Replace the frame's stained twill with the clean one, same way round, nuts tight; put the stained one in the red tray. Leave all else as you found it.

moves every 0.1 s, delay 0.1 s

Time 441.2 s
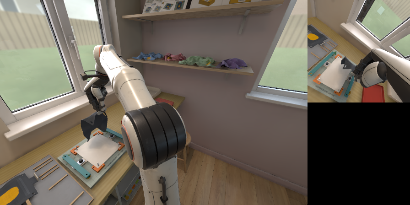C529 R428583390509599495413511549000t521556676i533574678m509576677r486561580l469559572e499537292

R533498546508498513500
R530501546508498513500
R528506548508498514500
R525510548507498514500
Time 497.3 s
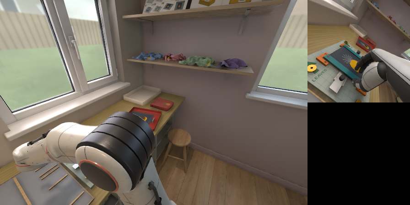C529 R410638357505599515536485592032t521540677i534593678m509593678r486557594l470556585e490537282

R484488469499482501500
R480498463498482501500
R479500462498481501500
R479499462497481501500
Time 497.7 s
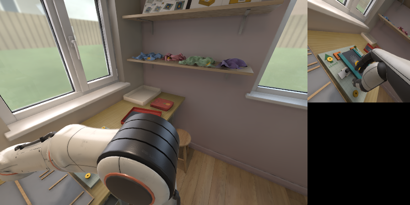C529 R402634343500599514509486599032t521540677i534593678m509593678r486557594l470556585e497536278

R479499462497481501500
R478499462497481501500
R479500462497481501500
R479500462497481501500
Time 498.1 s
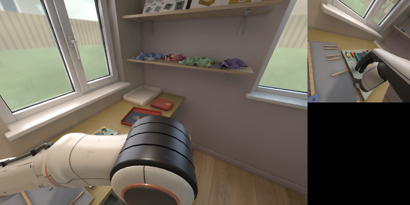C529 R393634328497599511484489598032t521540677i534593678m509593678r486557594l470556585e500536277

R479500462496481501500
R478499462496481501500
R478499462497481501500
R478499462497481501500
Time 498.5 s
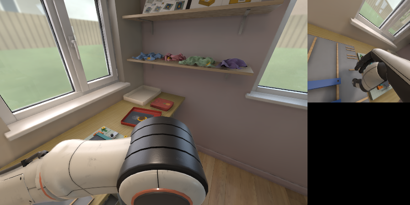C529 R382634309494600506453492588032t521540677i534593678m509593678r486557594l470556585e502535276

R478500462497481500500
R478500463497481500500
R478500463496482500500
R481505468497483500500
